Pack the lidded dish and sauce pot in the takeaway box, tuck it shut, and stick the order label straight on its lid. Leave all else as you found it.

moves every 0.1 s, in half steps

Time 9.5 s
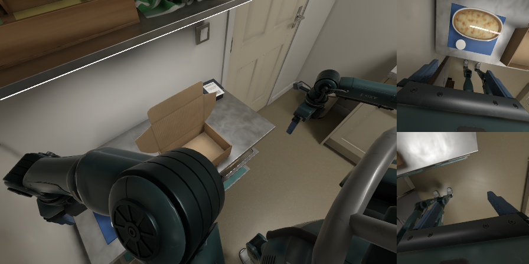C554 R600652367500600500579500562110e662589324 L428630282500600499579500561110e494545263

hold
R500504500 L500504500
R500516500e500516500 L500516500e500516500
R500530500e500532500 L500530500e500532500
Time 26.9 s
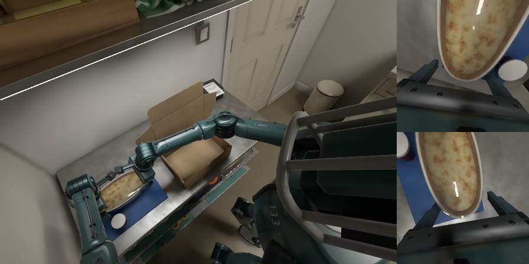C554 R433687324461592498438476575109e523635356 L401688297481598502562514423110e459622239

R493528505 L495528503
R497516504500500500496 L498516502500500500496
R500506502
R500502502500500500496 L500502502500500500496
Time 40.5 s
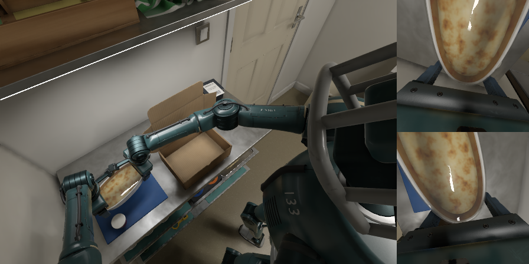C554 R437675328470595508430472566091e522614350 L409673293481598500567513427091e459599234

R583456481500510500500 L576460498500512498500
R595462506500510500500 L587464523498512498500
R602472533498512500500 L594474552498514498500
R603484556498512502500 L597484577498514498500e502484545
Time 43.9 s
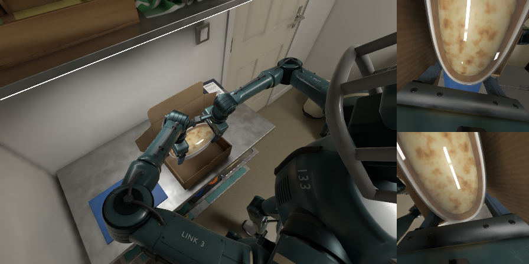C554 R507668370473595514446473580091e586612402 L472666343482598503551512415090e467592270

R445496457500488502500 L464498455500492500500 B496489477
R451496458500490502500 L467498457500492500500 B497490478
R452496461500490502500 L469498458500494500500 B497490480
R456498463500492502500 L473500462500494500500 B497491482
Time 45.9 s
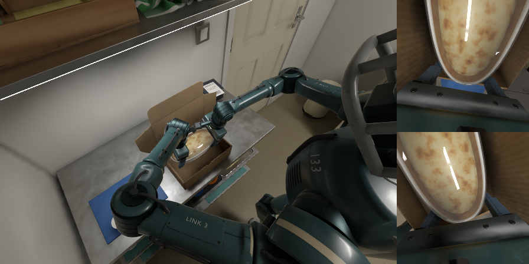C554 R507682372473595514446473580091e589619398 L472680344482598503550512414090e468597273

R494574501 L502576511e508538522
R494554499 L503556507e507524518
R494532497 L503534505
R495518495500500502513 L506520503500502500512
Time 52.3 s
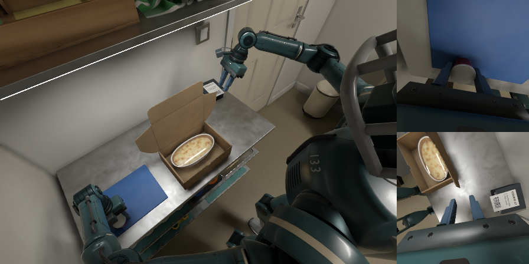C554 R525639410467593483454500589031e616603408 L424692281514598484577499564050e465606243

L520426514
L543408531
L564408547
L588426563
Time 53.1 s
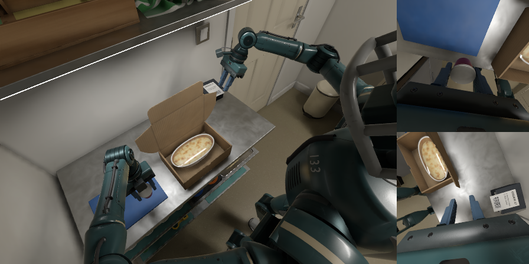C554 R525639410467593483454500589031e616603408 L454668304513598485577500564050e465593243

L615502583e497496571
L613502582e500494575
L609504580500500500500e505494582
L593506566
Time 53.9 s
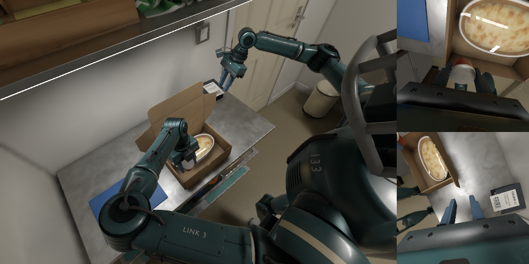C554 R525639410467593483454500589031e616603408 L488669329513598484577500564050e467593267

hold
hold
hold
L500504500
L498512500
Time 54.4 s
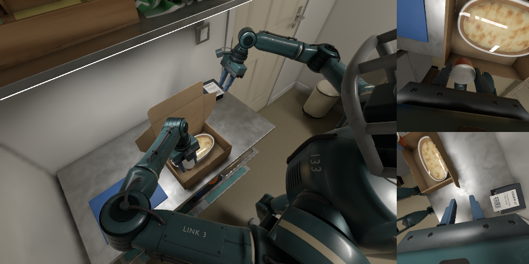C554 R525639410467593483454500589031e616603408 L488669329513598485577499564050e467593267

L498534502
L496556501
L496576501
L498586502e505540517
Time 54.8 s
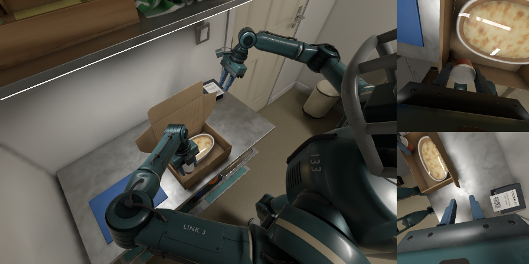C554 R525639410467593483454500589031e616603408 L488680329513598484577500564050e467599269

L500580500e506536520
L500564500e506530513
L500542500
L500524500500500500512
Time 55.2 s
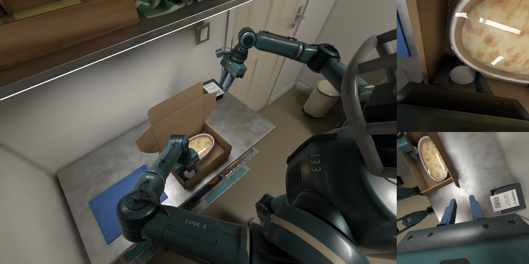C554 R525639410467593483454499589031e616603408 L488693329513598484577500564050e468606272

L500508502
hold
hold
L500500500
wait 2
L500494500
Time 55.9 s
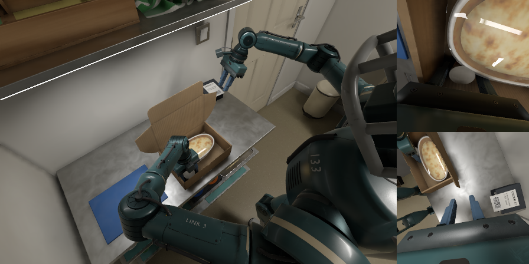C554 R525639410467593483454500589031e616603408 L488695329513598484577500564062e468606273

L500484500
L500460500
L500434500
Re500500500 L498406500506506499500e491448474
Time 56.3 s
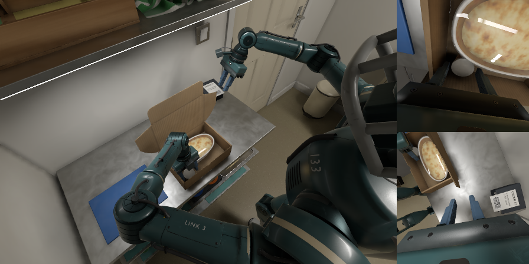C554 R525639410467593483454500589031e616603408 L488687329513598485577500564062e467603271

L492388499512516500500
L475386493526534501500
L452396485536548501488
L424420473545556500500
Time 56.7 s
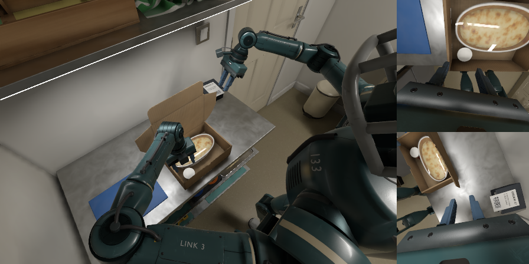C554 R525639410467593483454500589031e616603408 L482664328511599499589490545059e465592257

L403438465547560501471
L393454466547560501500e511508390
L389460473547560501500
L386464491549560501500
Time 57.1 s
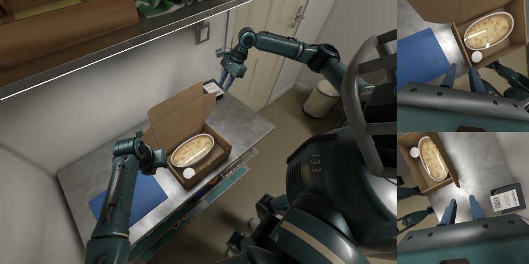C554 R525639410467593483454500589031e616603408 L461653322517595527598483499030e467594234

L384464509549560501500
L398470536544556502500
L412474555542552504500
L434482559536544503500
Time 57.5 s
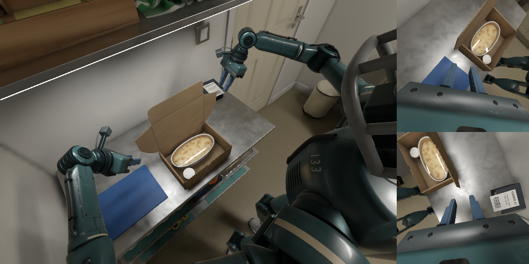C554 R525639410467593484454499589031e617603408 L441647325530584545591489460030e465599241

L453488554528536503500
L472492542518524503500
L487496524510514502500
L496500509
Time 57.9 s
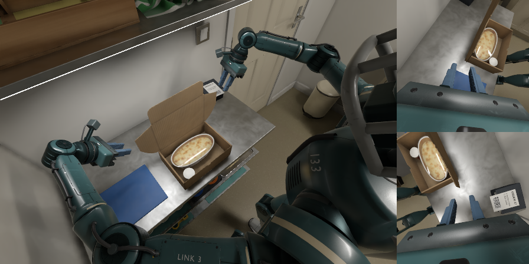C554 R525639410467593483454500589031e616603408 L432644335541575552579499439030e465602256

L500500502502502500500
hold
hold
R496502497 L506502503
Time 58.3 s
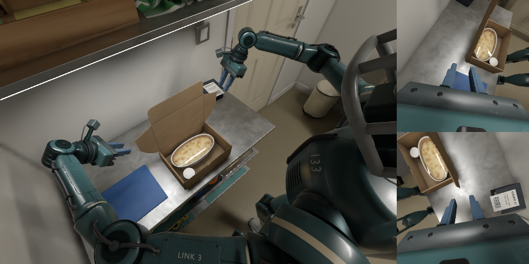C554 R525639410467593483454500589031e616603408 L432644336541575552578500438030e465602257

R492506490500498500500 L513506505e498496491
R478512476500496500500 L530514512500504500500e498496489
R466518463500494500500 L547520519500506500500
R463520456 L557522523
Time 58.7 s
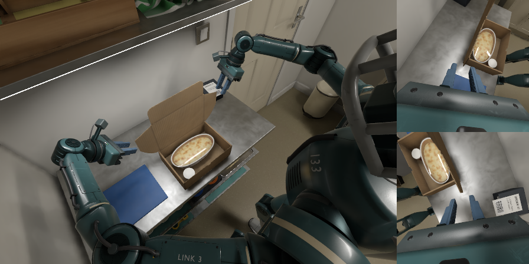C554 R522640407467593483453500588031e613604408 L436646337542575551577500436030e465602255

R469518458500498500496 L553518520500502500496
R482512468 L537510511
R493506482500500500496 L520504504
R499502494500500500496
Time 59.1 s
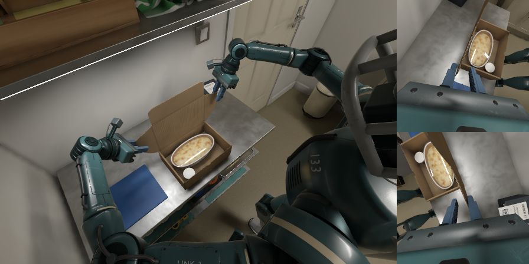C554 R517643399467593482451500587024e609606407 L446649341543575551576500435030e465603251

hold
L500500500500500500496
R500500500500500500496 L500500500500500500496
L500500500500500500496
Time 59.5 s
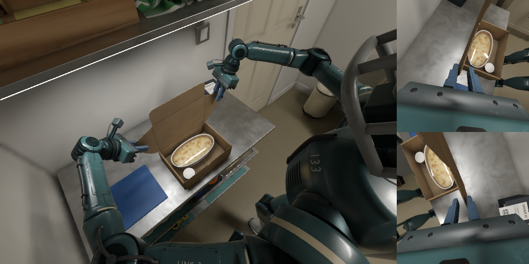C554 R517644399467593482451500587019e609606407 L446650341543575551576500435022e465603251

R500500500500500500496 L498502500500500500496
L500502500500500500496
R500500500500500500496 L500500500500500500496
L500500500500500500496
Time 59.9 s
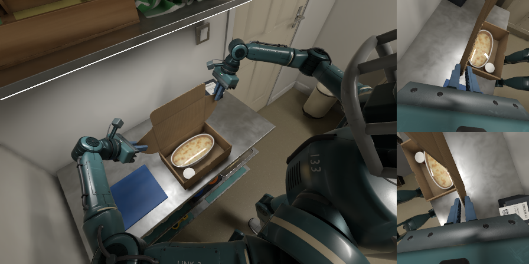C554 R517644399467593482451500587011e609606407 L446650341543575551576500435014e465603251

R500500500500500500497 L500500500500500500496
L500500500500500500497
R500500500500500500497 L500500500500500500497
hold
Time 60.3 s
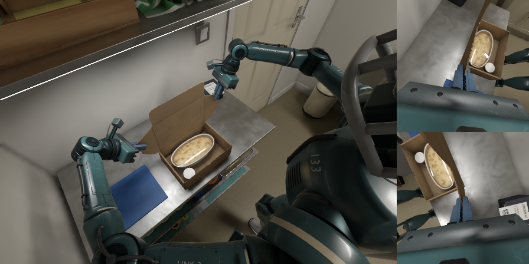C554 R517644399467593482451499587002e609606407 L446650341543575551576500435003e465603251

L500500500500500500497
hold
hold
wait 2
L500500500498500500505
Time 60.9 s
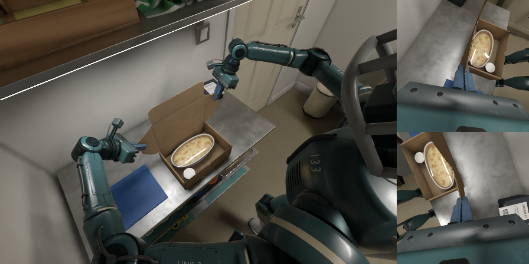C554 R517643399467593482451499587001e609606407 L446650341542575551576501435001e465603251

hold
hold
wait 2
R502502498500504500500 L502500498498496500500
R503502496500510500500 L505500497498490500500
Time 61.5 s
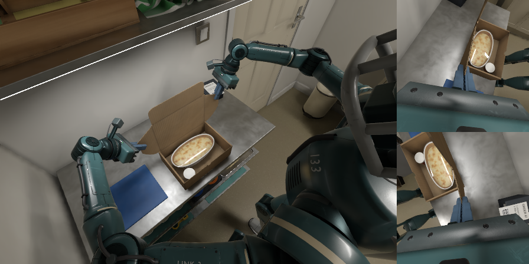C554 R517643399467593483452499588001e609606407 L446650341542575551577500436001e465603251

R504502491498518500500e512494502 L507500493498480500500
R507500487498528500500 L512500492498470500500
R506500481500538500500 L516500489498462500500
R506500477500544500500 L520502490498456500500
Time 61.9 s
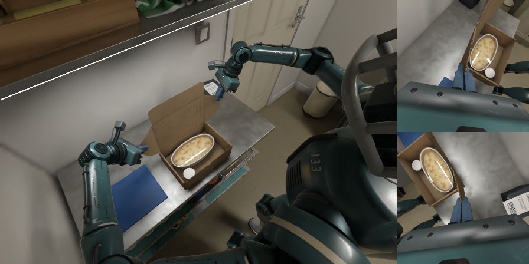C554 R518644396464593489470500595001e612604407 L448650339531575558588501452001e465602241

R505500474500548502500 L524502490498452500500
R501500472500552500500 L526502491496448497500
R497500473498554500500 L528502493496446497500e507476461
R495500473498554500500 L527502497496446497500e507476475
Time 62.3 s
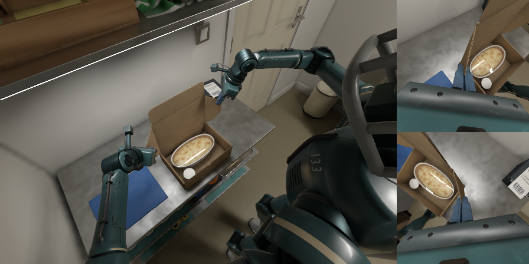C554 R519644391463593503507499600001e611604407 L453650338507575566599501488001e467599230

R495500475498550500500 L527502499498450498500e503478493
R493502474500550500500e465494493 L528502501498452498500e500488500
R490500476500548500500e461490493 L526502505499454496500e495494513
R488500477498544500500e461494491 L523502506499456496500
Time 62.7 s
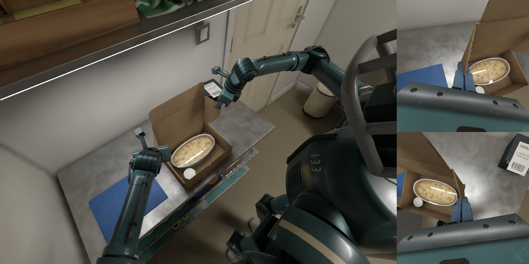C554 R518644386466592517542499591001e605602406 L459649338484575565597501524001e468596228

R487500481498540500500e457494488 L521502508498460498500
R487502481498538500500 L521502510498462498500
R487502483500536500500 L521504510499464496500
R487502483500534502500 L519504510501466496500
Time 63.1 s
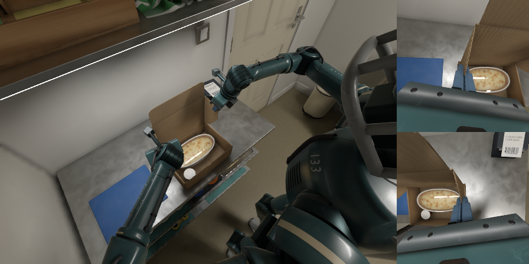C554 R516644383471592525564499577001e597602404 L462649339468574558588501548001e466596235

R489504484502530502500 L519506508502470498500
R493504482503526505500 L519506506504472501500
R497508481505520507500 L518510501507478503500
R502510478508514510500 L519512497509484504500
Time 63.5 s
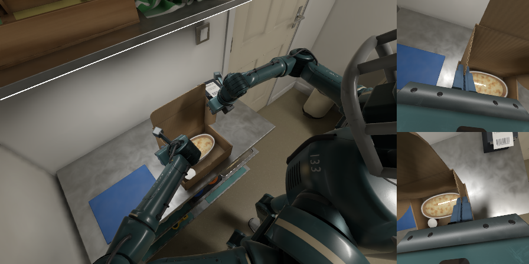C554 R514644380475591533579500561001e591602401 L465650340454572552575500567001e465598243

R505512474512504512500 L518514493513490507500
R507516473514490513500 L516516491515496509505
R508518471514466511500 L516518489516500511500e501522486
R508522469515446509513e540504516 L517522487518502514500e502526488
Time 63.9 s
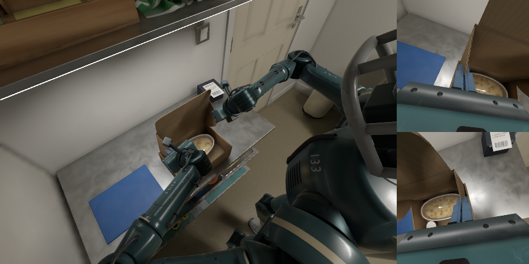C554 R516647375465583543578500563002e592604402 L469653337443560556569498572002e465603242

R511526465513428505500e557502521 L519524487520504514500e505532487
R515530464510418500515e571506524 L523528488520506514505
R524534472509418498500e583506524 L515530485521502516500
R527534475509420498506e586506520 L513532484523500519500
